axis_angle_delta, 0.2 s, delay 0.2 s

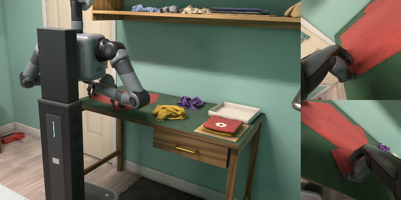R 310 -98 23, 1 0 -100, 98 -18 1, 36, tips 17 20 123, 26 73 125, 6 73 124, -15 74 121. L 447 197 22, 0 0 -100, -99 14 0, 36, tips 16 -20 123, 26 -73 125, 6 -73 124, -15 -74 121. Base. Camera -1280 -1093 637, 86 41 -29, 44 -90 3

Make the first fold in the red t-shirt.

right position: 0.0 0.0 -0.5; gripper: 3.6; thumb: 0.0 0.0 0.0; index: 0.0 0.0 0.0; middle: 0.0 0.0 0.0; ring: 0.0 0.0 0.0
left position: 0.0 0.0 -0.4; rotation: -0.30 -0.84 -0.44 0.1; gripper: 3.6; thumb: 0.0 0.0 0.0; index: 0.0 0.0 0.0; middle: 0.0 0.0 0.0; ring: 0.0 0.0 0.0
base: 0.0 0.0 0.0
